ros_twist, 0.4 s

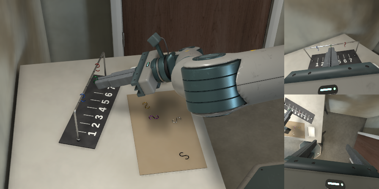R 557 -459 355, 0 0 -100, 0 -100 0, 128. L 691 -104 104, 85 -33 -42, -36 -93 0, 1. Camera 703 870 927, -9 -74 -67, -99 13 -1

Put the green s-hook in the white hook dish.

right_twist: {linear: {x: 0.000, y: 0.000, z: 0.000}, angular: {x: 0.00, y: 0.00, z: 0.00}}
right_gripper: {position: 0.128}
left_twist: {linear: {x: -0.171, y: -0.068, z: 0.013}, angular: {x: 0.16, y: 0.39, z: 0.00}}
left_gripper: {position: 0.000}
